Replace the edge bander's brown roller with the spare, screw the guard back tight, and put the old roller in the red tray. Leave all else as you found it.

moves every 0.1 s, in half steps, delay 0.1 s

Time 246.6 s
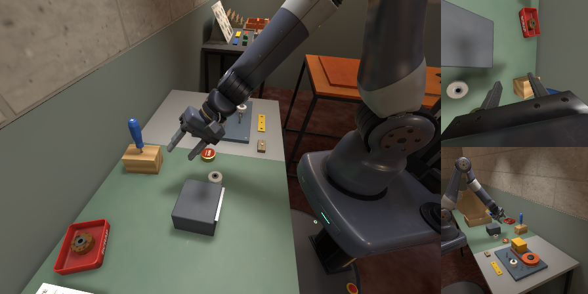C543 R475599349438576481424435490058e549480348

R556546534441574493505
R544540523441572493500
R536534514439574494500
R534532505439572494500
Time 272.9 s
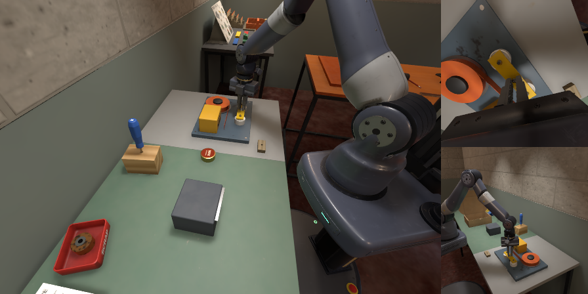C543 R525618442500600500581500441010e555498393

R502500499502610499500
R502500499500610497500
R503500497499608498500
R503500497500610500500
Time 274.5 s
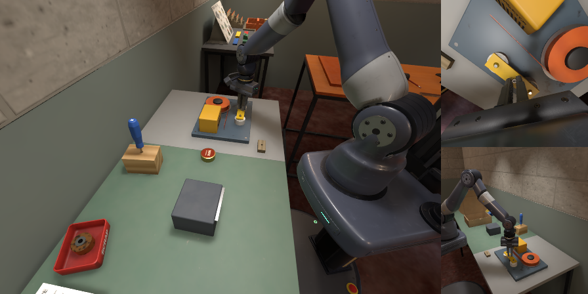C543 R525618442500600501431499572010e556498393

R500500497500610500500
R500500497500610500500
R500500497500608500500
R500500497500608500500
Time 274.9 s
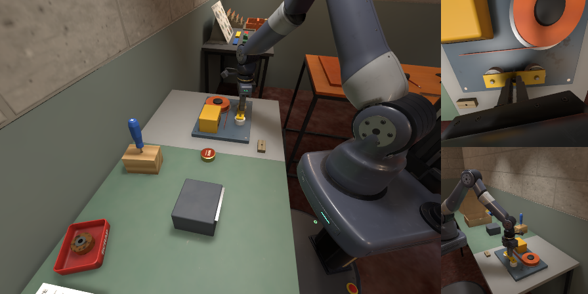C543 R525618442500600500506500600010e556498393

R500500497500602500500
R500500497500566500500
hold
hold
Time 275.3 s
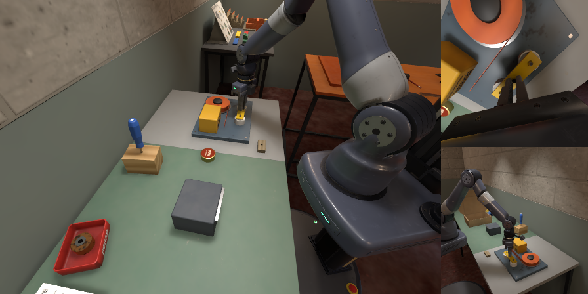C543 R525618442500600500568500573010e556498393

hold
R500500497500454500509
R500500497500408500500
R500500500500392500500
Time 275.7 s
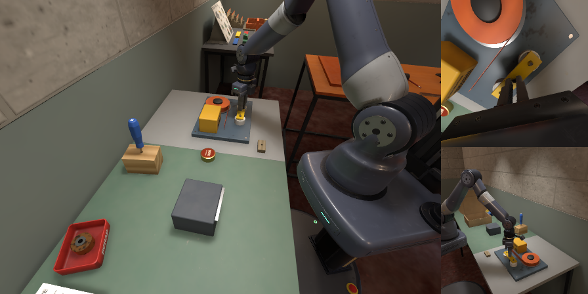C543 R525618442500600500558500581015e556498393

R500498500500392500500
R500498500500392500500
R500498500498390501500
R500500500498392501500
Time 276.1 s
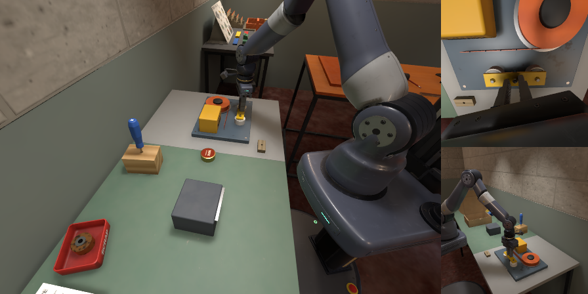C543 R525618442500600500480500598019e555498393

R502500499500390503500
R502498499501390502500
R502498499500392500500
R499500498500390500500
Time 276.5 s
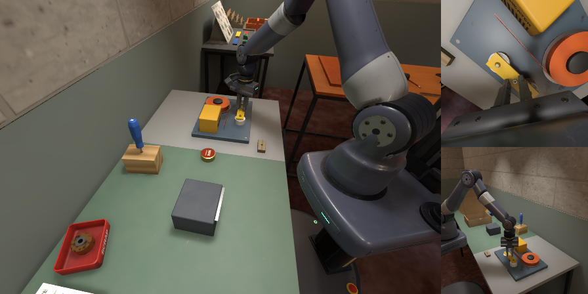C543 R525618442500600500414500552019e556498393

R499500498498390501500
R502498499498390501500
R502498499501392502500
R502498499501390502500
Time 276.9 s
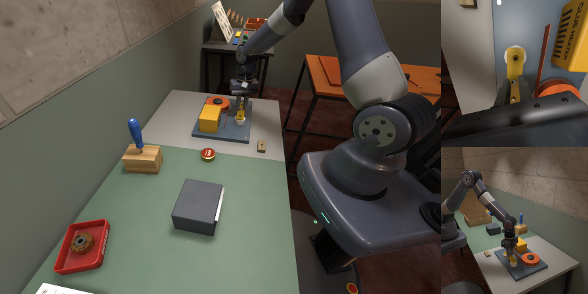C543 R525618442500600499404500472019e555498393

R502500499500392500500
R500500500500390500500
R499500498498390501500
R500498497498390501500
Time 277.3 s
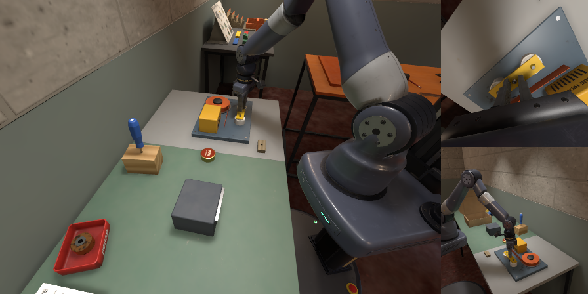C543 R525619442500600500455500411019e555498393

R502498499500390500500
R502498499501390502500
R500500500501390502500
R502500499500392500500
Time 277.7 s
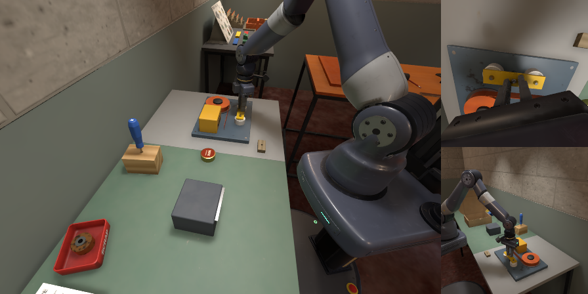C543 R525618442500600500537500407019e555498393

R502500499500392500500
R500498500498392501500
R500498500498390501500
R502500499501392502500
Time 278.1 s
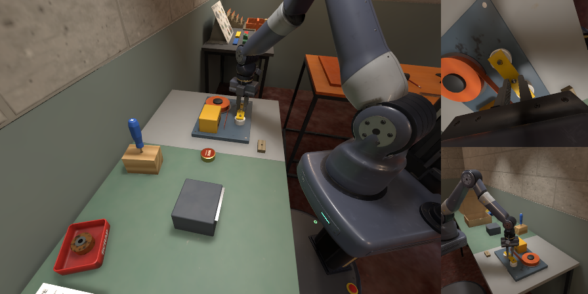C543 R525619442500600500593499464019e555499393

R500500497501408502489
R500498497500482500500
R500498500500564500500
R500498500500600500500
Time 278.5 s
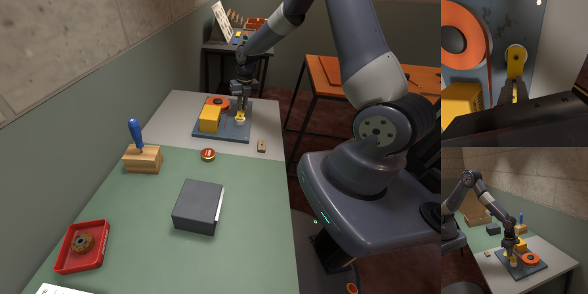C543 R525619442500600500599500516010e555498393

R502498499500608500500
R502498499502610499497
R502498499500608497500
R502498499499610498500
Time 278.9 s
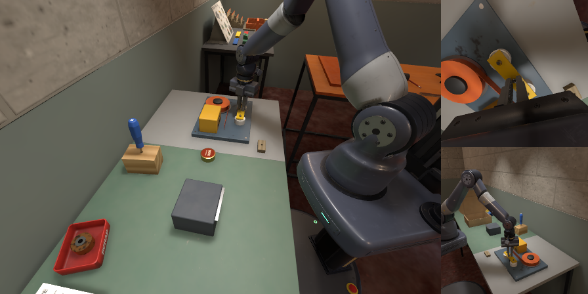C543 R525619442500600500581500441010e555498393

R502498499500610500500
R503498497502610499500
R503498497500608497500
R503498497499610498500
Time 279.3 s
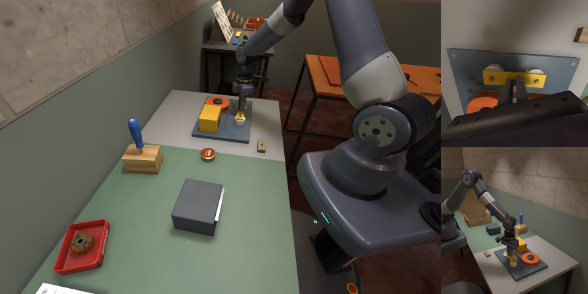C543 R525619442500600500511500401010e555498393

R503498497500608500500
R503498497500610500500
R502498496499608498500
R502498496499608498500
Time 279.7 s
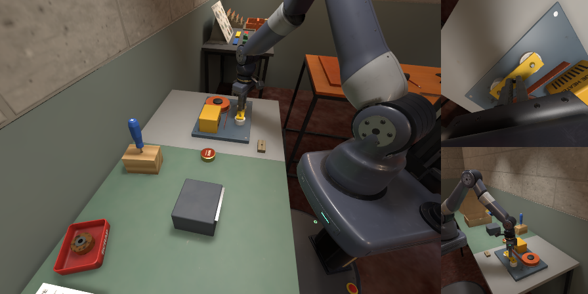C543 R525619442499600500434500425010e555498393

R502498496499608498500
R502498496499608498500
R502498496499610498500
R502498496500610500500
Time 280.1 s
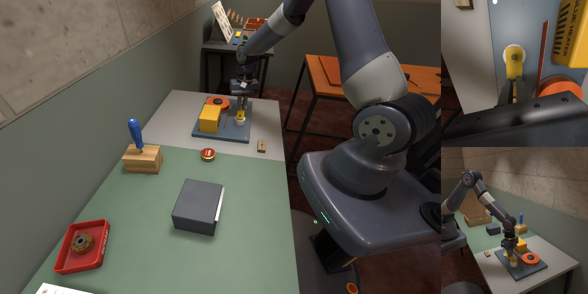C543 R525619442500600500400500497010e555499394

R500498494502610499500
R500498494499610498500
R499498496499610498500
R499498496500610500500
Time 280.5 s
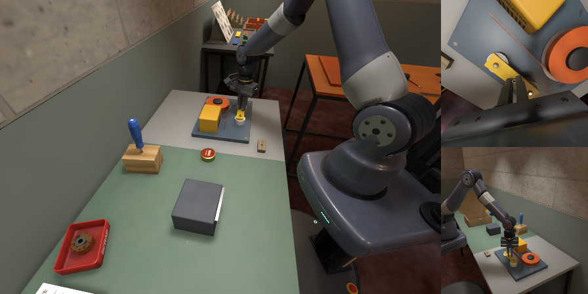C543 R525619442500600500430500572010e555498393

R499498496500610500500
R500498497500610500500
R500498497500608500500
R499498498500608500500
